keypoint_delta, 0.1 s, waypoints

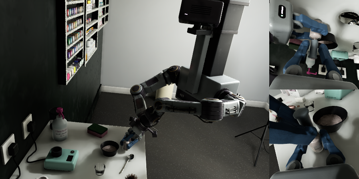R 29 685 929, -55 27 -79, -82 0 57, 24. L 39 639 929, -54 83 14, -28 -2 -96, 21. Base. Camera 718, 4 39 92, 99 -11 0

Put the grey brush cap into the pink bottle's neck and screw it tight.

R499500501483500512522499484 L500501499496498494501498511 B500500500
